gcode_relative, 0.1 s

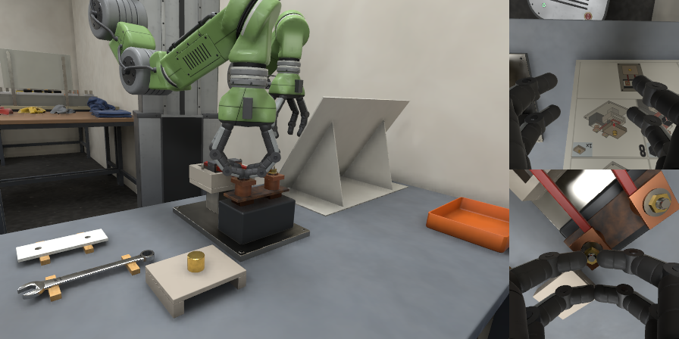R 488 -37 126, 0 0 -100, 44 90 0, 8, tips 18 -13 130, 18 10 131, -18 6 130, -18 -6 129. L 250 191 167, 0 -1 -100, -20 98 -1, 72, tips 18 44 146, 18 -44 147, -18 -44 147, -18 44 147. Base. Camera 948 -262 271, -86 45 -25, 46 89 5

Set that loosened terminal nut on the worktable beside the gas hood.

T1 G91 G1 X0.2 Y3.8 Z0.1 A0.0 B0.1 C12.5 S0.0
T2 G91 G1 X0.0 Y0.0 Z0.0 A0.0 B0.0 C0.0 S72.5
